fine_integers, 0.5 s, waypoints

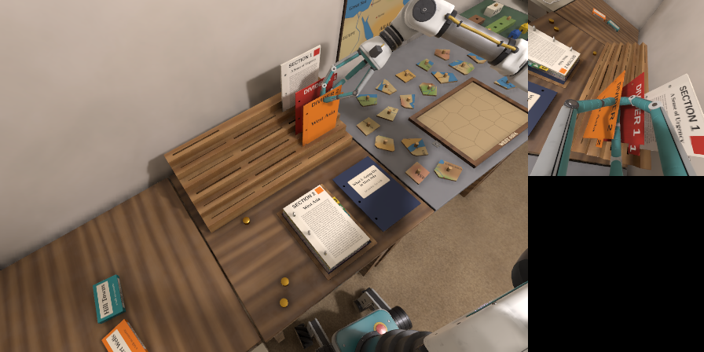R 670 -106 997, 8 78 -63, 99 1 13, 0, tips 0 -7 198, 4 3 199, -3 3 199. Base. Camera 125 276 1607, 52 -15 -84, -41 -91 -9
67011,-10605,99658,-16646,-17855,-9344,0,0,-671,19805,426,281,19885,-331,253,19932,0,0,0

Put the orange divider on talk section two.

63769,-8058,107658,-16713,-17861,-9229,2696,0,1230,19113,-1998,-1142,18627,2193,-1270,18570,0,-4,1
